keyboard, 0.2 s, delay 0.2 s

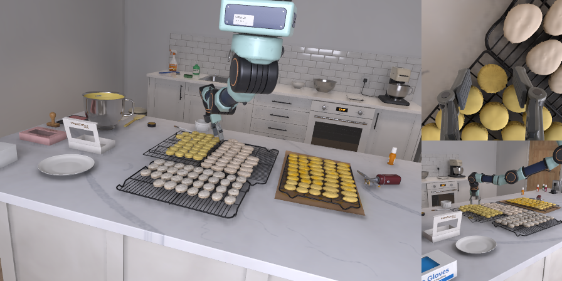R 84 510 1590, 31 94 14, 42 0 -91, 54. Base. Camera 562, 3 32 95, 100 -9 0

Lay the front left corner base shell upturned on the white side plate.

> f1
